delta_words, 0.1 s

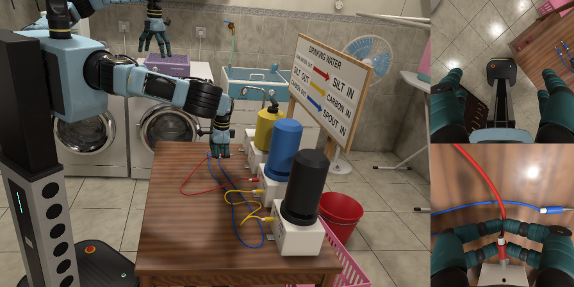R 61 609 1085, 0 100 0, -19 0 98, 0, tips 19 -5 108, 19 7 108, -19 11 108, -19 -12 108. L -230 279 1368, 0 100 0, 82 0 -58, 112, tips 19 66 131, 19 -66 131, -19 -66 131, -19 66 131. Base. Camera 652, 4 45 89, 100 -8 0

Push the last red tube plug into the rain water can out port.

R right 42 down 17 away 23 cw 11 tipright 1t500513488i500481481m500482484r500518484 L right 0 tipaway 0 B500500500
